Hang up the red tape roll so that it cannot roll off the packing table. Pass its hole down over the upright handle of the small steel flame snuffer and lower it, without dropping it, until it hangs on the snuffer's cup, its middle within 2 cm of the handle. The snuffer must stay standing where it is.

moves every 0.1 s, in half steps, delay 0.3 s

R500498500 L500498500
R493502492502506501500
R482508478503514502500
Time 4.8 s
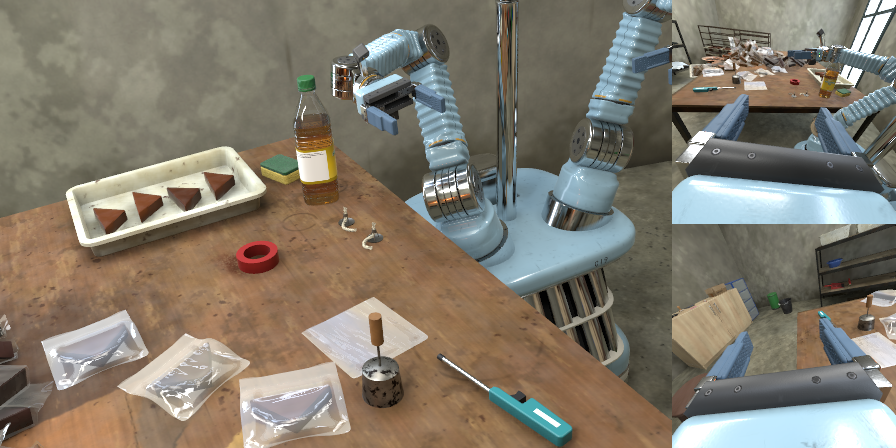C530 R520625557551507414414510450094e534632673 L629625581404509472473509596094e664616674

R467516464506522505500
R453524453511530506500
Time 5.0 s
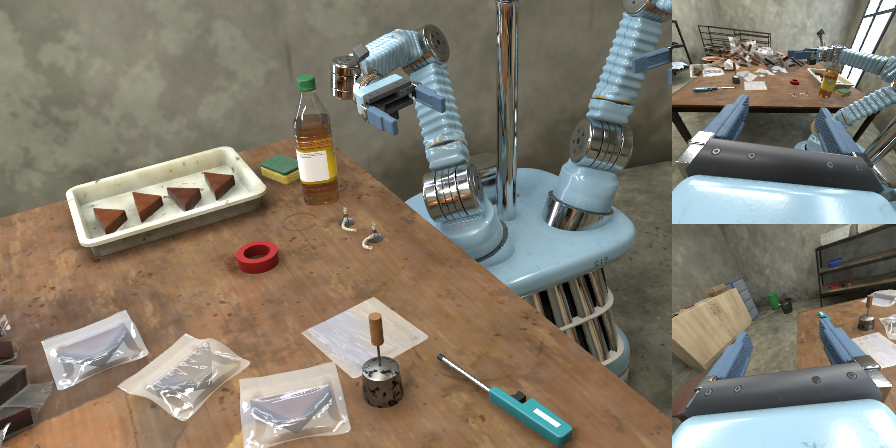C530 R520625557551507414414510450094e534632673 L629625581404509472473509596094e664616674

R444530452512536507500
R436534455512538507500
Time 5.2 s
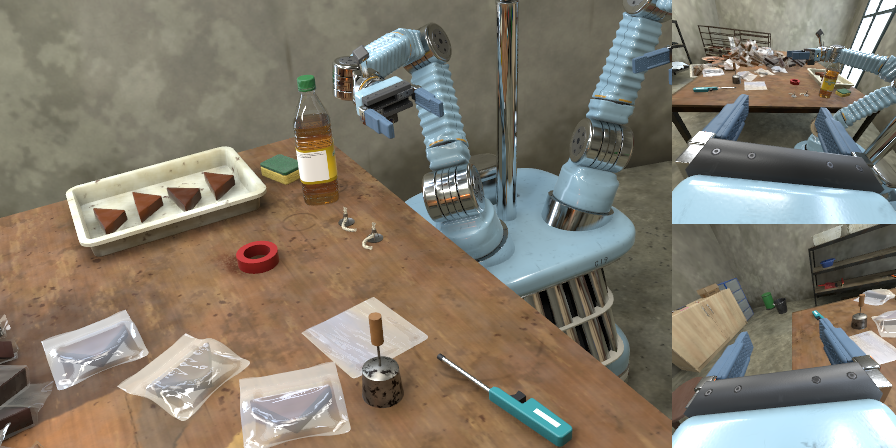C530 R518626554545509411411510455094e535631672 L629625581404509472473509596094e664616674

R430536466512538507500
R428538475512538504500
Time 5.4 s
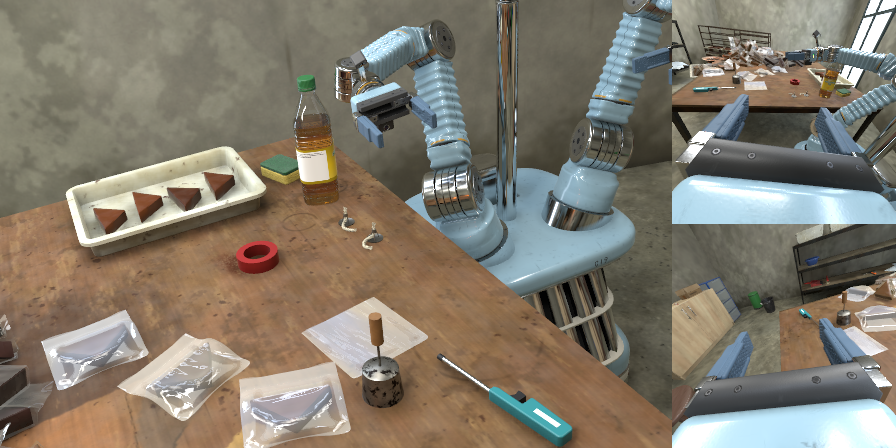C530 R513629549535514407406509466094e537628669 L629625581404509472473509596094e664616674

R426538488513540503500
R424538497513540503500
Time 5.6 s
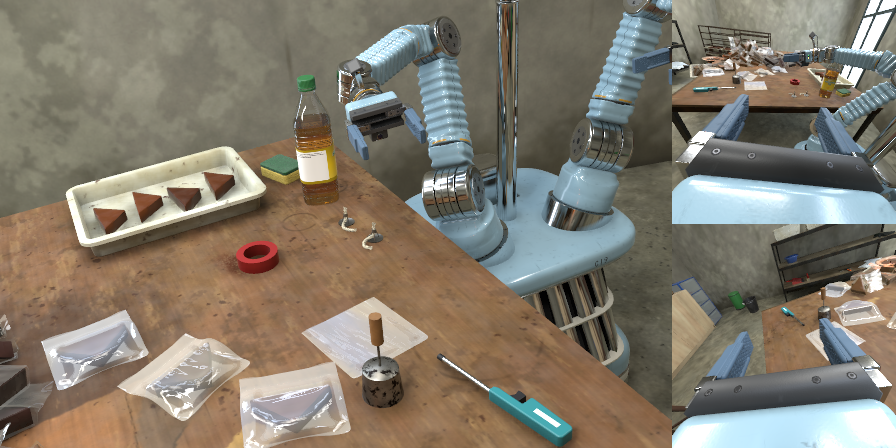C530 R506633545522519404402508479094e540626666 L629625581404509472473509596094e664616674

R424536507513538503500
R425536513514538501500
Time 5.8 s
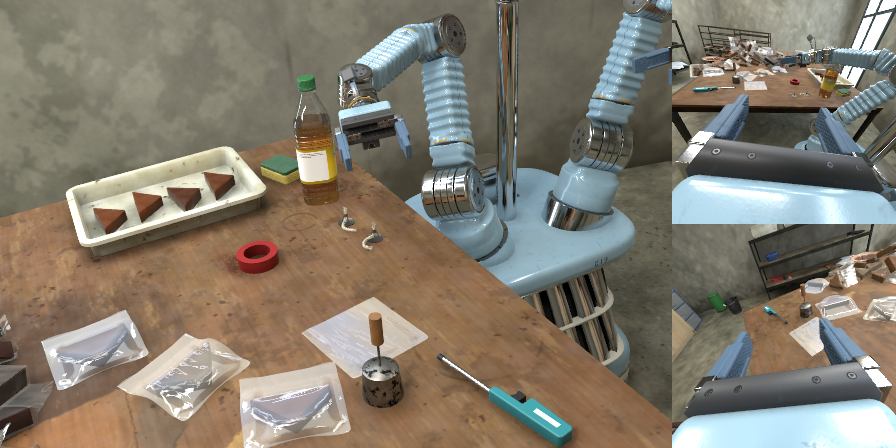C530 R498637542509523403401507493094e542623663 L629625581404509472473509596094e664616674

R426536521516538499500
R426536527514538498500
